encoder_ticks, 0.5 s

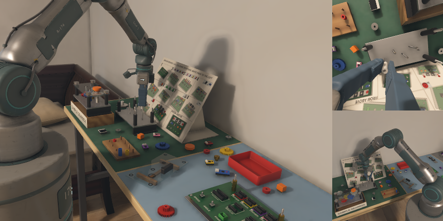R joints -55 45 87 1 47 60, 387 513 910, -1 1 -100, 10 99 1, 12. Torso joints 199. Base. Camera 355 -786 1363, 10 93 -35, 100 -9 5
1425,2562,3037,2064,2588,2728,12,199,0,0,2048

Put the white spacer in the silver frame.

1424,2573,3038,2064,2576,2728,9,199,0,0,2048
